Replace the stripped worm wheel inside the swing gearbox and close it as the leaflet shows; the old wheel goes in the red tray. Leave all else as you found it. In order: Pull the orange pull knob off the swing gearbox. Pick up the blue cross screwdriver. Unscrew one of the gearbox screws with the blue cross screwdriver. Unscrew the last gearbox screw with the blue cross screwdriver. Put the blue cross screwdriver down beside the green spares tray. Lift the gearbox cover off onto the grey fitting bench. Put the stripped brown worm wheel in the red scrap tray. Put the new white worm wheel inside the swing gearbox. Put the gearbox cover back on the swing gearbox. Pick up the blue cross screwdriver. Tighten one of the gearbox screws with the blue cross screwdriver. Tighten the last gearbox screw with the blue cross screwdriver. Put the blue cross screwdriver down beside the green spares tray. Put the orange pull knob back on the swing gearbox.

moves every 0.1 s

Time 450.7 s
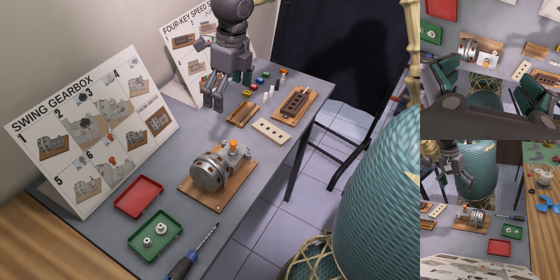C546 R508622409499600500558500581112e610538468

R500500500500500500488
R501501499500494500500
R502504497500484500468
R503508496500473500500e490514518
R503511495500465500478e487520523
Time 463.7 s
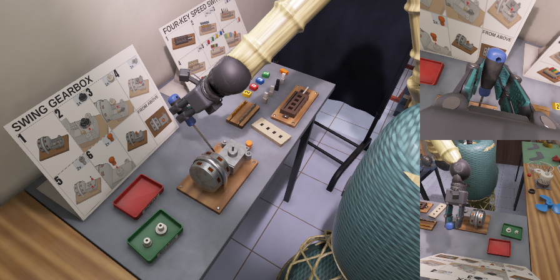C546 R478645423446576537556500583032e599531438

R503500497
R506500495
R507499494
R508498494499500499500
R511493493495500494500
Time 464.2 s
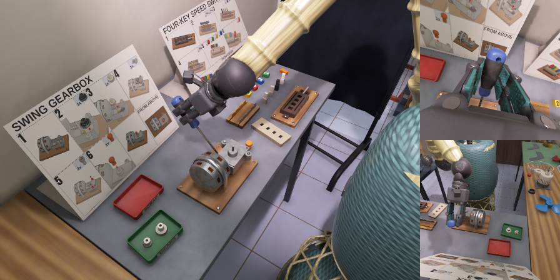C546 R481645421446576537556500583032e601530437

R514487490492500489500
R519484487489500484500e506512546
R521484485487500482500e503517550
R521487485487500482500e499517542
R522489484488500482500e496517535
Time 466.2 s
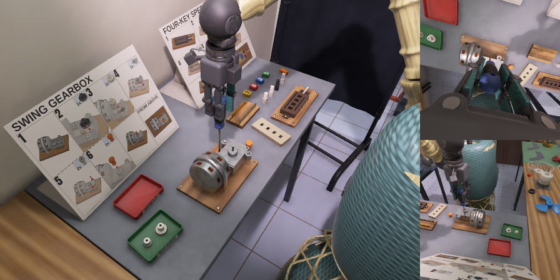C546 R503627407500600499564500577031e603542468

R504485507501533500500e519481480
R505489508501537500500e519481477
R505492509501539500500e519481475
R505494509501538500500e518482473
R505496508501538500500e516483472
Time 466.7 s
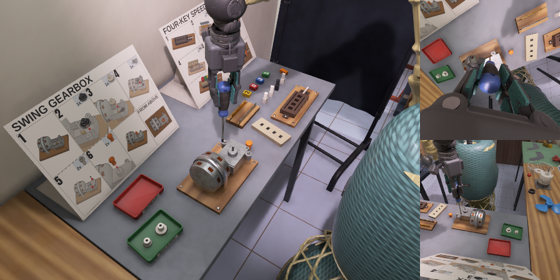C546 R506622412500600500598500518031e613532456

R505499508501536500500e514486475
R504503507501529500500e508493488
R502506505500520500500e502500502
R501504503500510500500e501502505
R500501501500503500500e501501503
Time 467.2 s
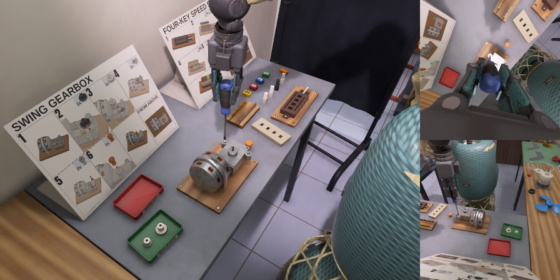C546 R508624415500600500596500471031e616529451

R500499499e500500501
hold
hold
R500504500
R501508499
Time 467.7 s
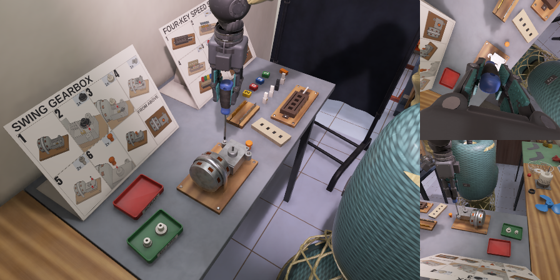C546 R508624415500600500596500471031e616529451

R500507499
R500502500
hold
hold
R500502500500475500500e495511523
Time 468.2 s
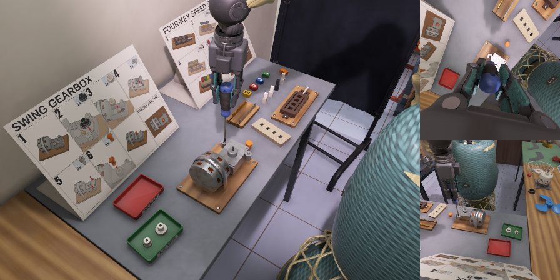C546 R508625415500600500596500471031e615529451

R499503499500451500500e489522544
R499503500499443499500
R499503500499442499500e485530548
R500503499499441500500
R500503500498441499500e484533541
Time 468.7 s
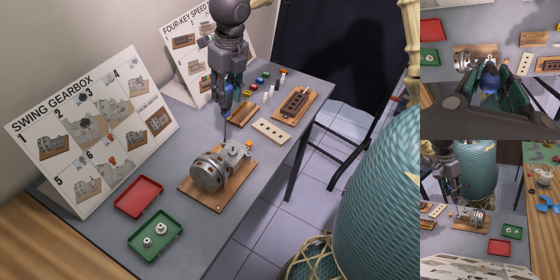C546 R507625414499600501574500568031e609542473

R500504500498442499500e483534538
R500503499499442499500e483533534
R501503499499441499500e483533530
R501503500499442499500e483533527
R501503500499443499500e483533525
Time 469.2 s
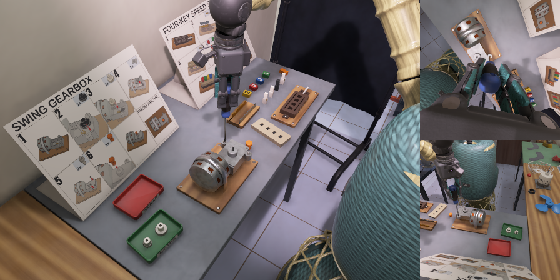C546 R508625414499600500472499596031e600559490

R501503500499444499500e483532521
R500503500500445499500e484531518
R500503500500445499500
R500503500499444499500e484530516
R500503500499444500500e484532515
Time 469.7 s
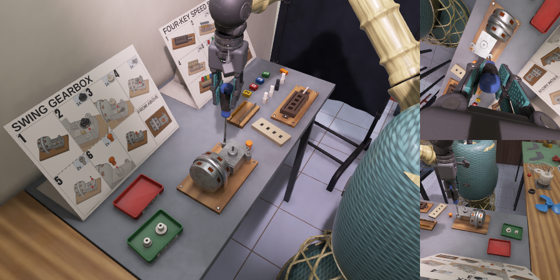C546 R508625414500600501402500522031e592575500

R500503500499445500500e485531513
R500503500499445500500
R500503500499445500500e486529510
R500503500499446500500
R499503500499447500500e486528507
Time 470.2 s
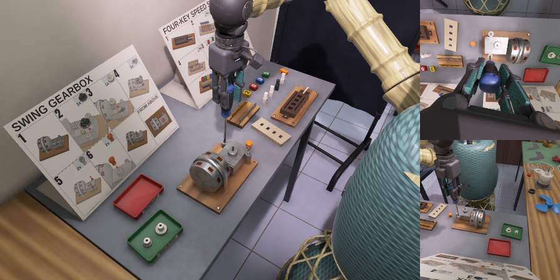C546 R508625414500600501432501427031e584589504

R499503499499447500500
R499503499499447500500e486528505
R500503499498447500500
R500503500498450500500e488527504
R500503499498469500500
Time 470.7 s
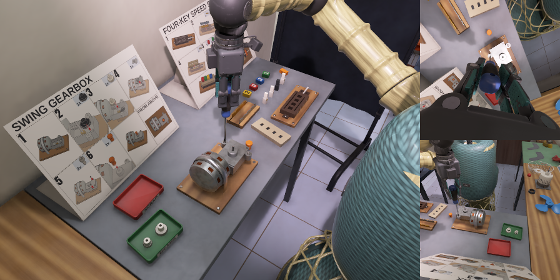C546 R508625415500600501524501403031e577602506

hold
hold
hold
R500499500e503497501
R500495501499502500500e509486500
